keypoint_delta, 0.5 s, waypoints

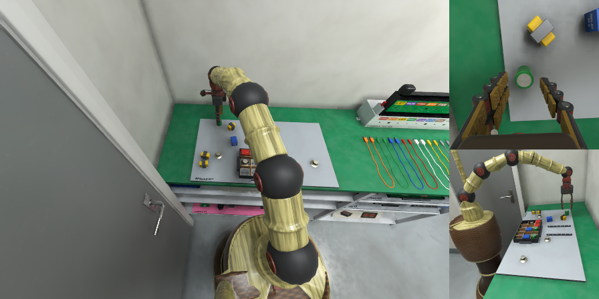R -34 797 756, 1 100 0, -5 0 -100, 53. Base. Camera 1735, 0 84 54, 100 0 0

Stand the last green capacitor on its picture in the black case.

R501520501500500500500500500 B500500500
